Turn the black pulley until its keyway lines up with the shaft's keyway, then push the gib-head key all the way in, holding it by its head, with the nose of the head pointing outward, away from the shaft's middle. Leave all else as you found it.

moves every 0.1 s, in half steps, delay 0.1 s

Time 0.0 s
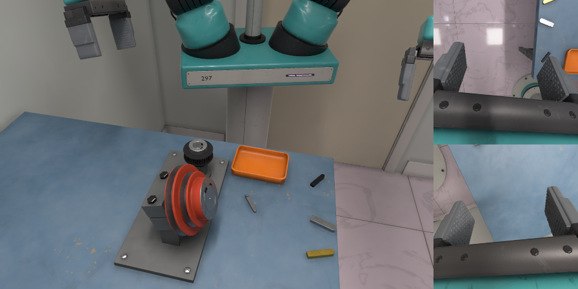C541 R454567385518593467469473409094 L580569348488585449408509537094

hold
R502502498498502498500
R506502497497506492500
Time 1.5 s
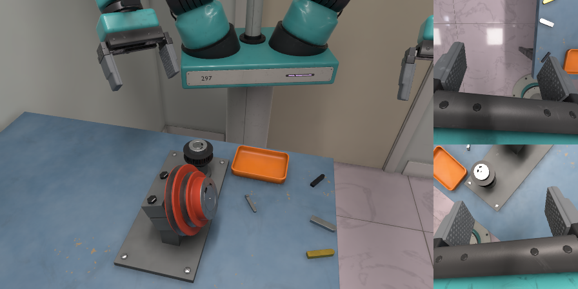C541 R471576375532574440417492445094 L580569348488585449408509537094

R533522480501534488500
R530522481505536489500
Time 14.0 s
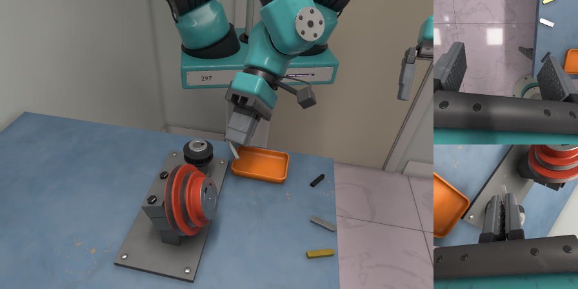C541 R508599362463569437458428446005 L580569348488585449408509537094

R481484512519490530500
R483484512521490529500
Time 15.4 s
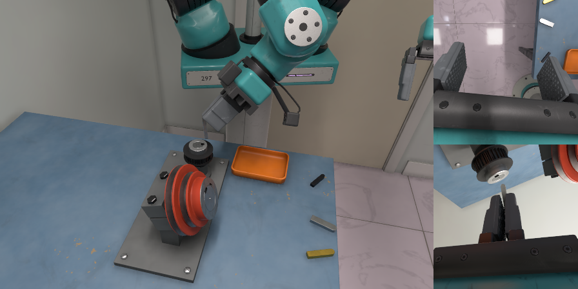C541 R497592367430565470515472405005 L580569348488585449408509537094

R496506496531496512500
R500506496529496509500
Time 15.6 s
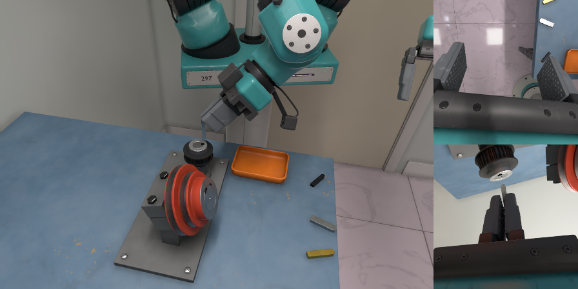C541 R496593367428565477518485403005 L580569348488585449408509537094

R500504496521496506500
R500504498512498503500
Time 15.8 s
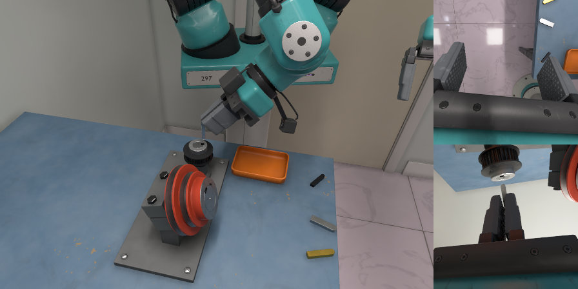C541 R497593367426565482520496402005 L580569348488585449408509537094

R500502498506498503500
hold
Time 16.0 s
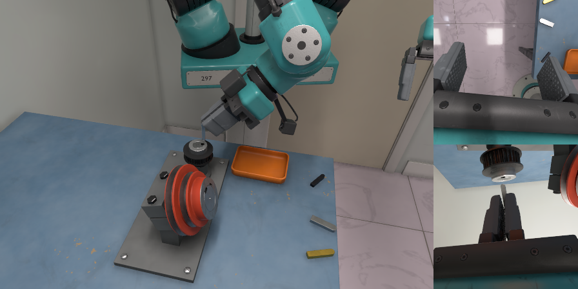C541 R497594366425565484520500402005 L580569348488585449408509537094

R500500500500500500500
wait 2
R498502500498500500500
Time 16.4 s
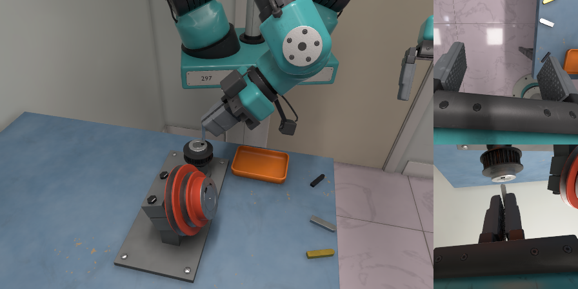C541 R497594366425565484521500402005 L580569348488585449408509537094

R496506500496500500500
R498508500
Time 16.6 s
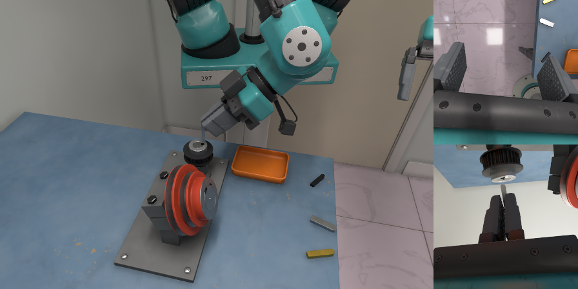C541 R496594366425564484521499402005 L580569348488585449408509537094

R500508500
R500506500
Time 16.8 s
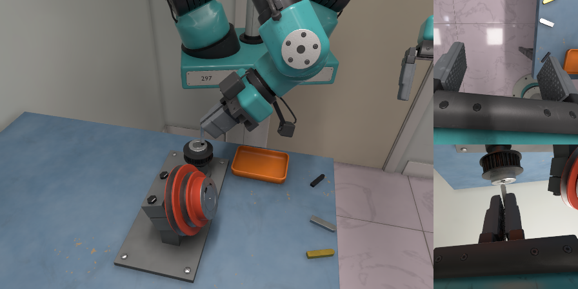C541 R496595366425564483521498402005 L580569348488585449408509537094

R500506500
R500508500
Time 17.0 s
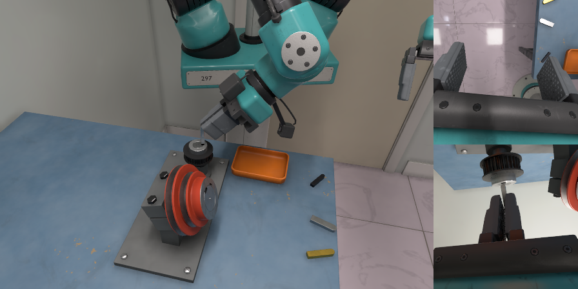C541 R496596366425564483521498402005 L580569348488585449408509537094

R500508500
hold
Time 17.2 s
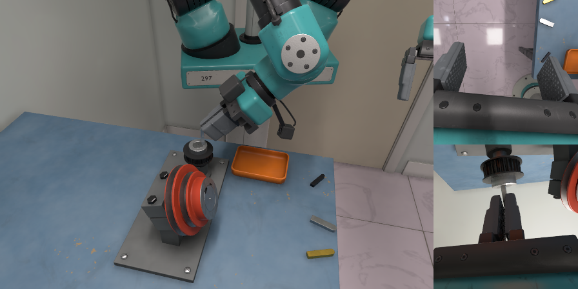C541 R496597366425564483521498402005 L580569348488585449408509537094

hold
hold
R500504500
